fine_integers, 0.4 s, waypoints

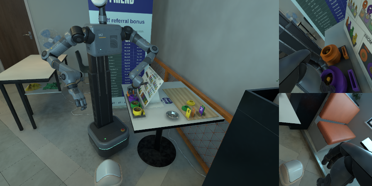R 374 -369 914, -1 -2 -100, 100 9 -1, 34, tips 17 22 123, 26 72 125, 6 72 124, -13 40 67. L 330 113 826, -1 0 -100, 99 -10 -1, 39, tips 19 -19 123, 26 -75 124, 6 -74 124, -13 -42 58. Base. Camera 1244 -603 1484, -66 58 -48, 64 77 5
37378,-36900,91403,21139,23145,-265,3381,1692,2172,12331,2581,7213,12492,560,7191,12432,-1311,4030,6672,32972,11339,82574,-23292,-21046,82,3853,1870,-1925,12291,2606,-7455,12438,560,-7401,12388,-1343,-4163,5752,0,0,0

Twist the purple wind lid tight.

37421,-36896,91407,21142,23154,-267,3454,1706,2147,12350,2586,7263,12479,560,7196,12428,-1328,4028,6682,32847,11164,81927,-28145,-14070,142,2369,2002,-4886,11439,2506,-5866,12057,560,-5989,11960,-1338,-4226,5617,-17,2,-3
